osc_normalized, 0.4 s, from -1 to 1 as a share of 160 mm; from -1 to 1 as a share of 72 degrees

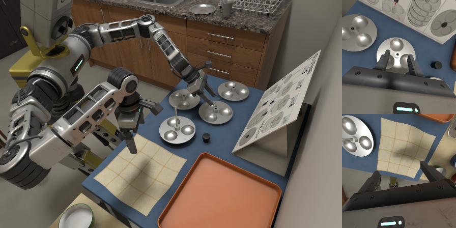R 387 -265 1025, 0 0 -100, 0 -100 0, 110. L 635 30 928, 65 -14 -75, -21 -98 -1, 48. Base. Camera 578 -714 1569, -12 70 -70, 99 10 -7

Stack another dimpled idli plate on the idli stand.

[0.000, 0.000, 0.000, 0.000, 0.000, 0.000, -1.00, 0.091, -0.023, -0.244, 0.000, 0.000, 0.000, 0.35, 0.000, 0.000, 0.000]
